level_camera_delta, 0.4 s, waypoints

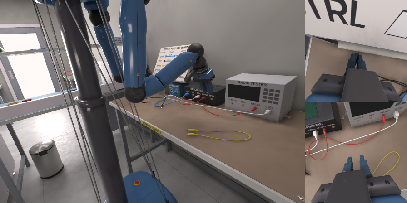R 262 239 759, 33 91 23, 58 0 -82, 24. L -13 345 1381, 33 91 25, 60 0 -80, 11. Base. Camera 403, -4 33 94, 99 11 0

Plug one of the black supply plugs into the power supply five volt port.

R500500501 L513499510501500499489 B500500500
